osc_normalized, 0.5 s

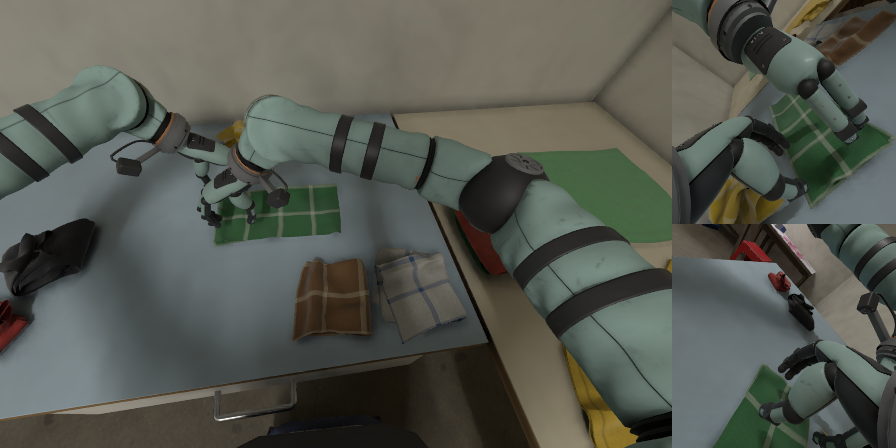R 525 140 171, -1 1 -100, -1 100 1, 44, tips 13 11 104, 18 67 105, 3 67 105. L 605 157 172, -1 -3 -100, -11 99 -2, 43, tips 12 -12 104, 18 -67 105, 3 -67 105. Base. Head -5 38. Camera 228 -6 567, 57 -7 -82, -8 -100 3

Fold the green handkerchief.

[-0.003, 0.033, -0.164, 0.004, -0.004, 0.078, -0.09, 0.000, 0.000, 0.000, 0.000, 0.000, 0.000, 0.000, 0.000, 0.000, 0.009, -0.020, -0.168, -0.004, -0.007, -0.071, -0.08, 0.000, 0.000, 0.000, 0.000, 0.000, 0.000, 0.000, 0.000, 0.000, 0.000, 0.000, 0.000, 0.000, 0.000]
